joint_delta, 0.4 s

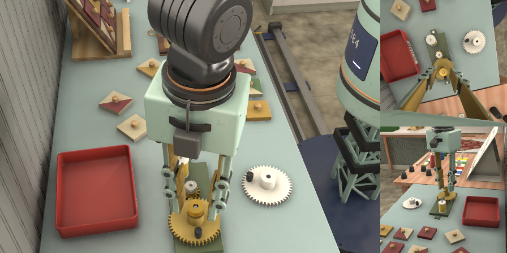R joints -37 43 115 0 22 149, 583 420 77, 0 0 -100, -92 38 0, 44. Torso joints 145. Camera 650 848 673, -9 -70 -70, -99 12 1

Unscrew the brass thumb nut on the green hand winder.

R500501500500498500473
